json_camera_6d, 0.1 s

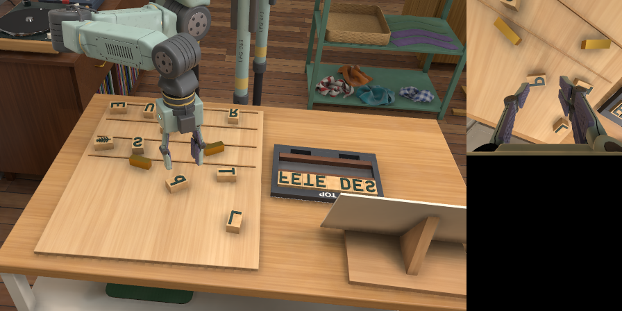R -111 4 989, -3 77 64, 90 -26 35, 54. Base. Camera 728, 3 -77 -64
{"arm": {"position": [-0.111, 0.004, 0.989], "rotation": [-0.431, -0.587, 0.685, 0.902, -0.256, 0.348], "gripper": 0.054}, "base": [0.000, 0.000, 0.000]}

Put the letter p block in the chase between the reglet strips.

{"arm": {"position": [-0.130, 0.009, 0.987], "rotation": [-0.522, -0.564, 0.639, 0.852, -0.315, 0.418], "gripper": 0.054}, "base": [0.000, 0.000, 0.000]}
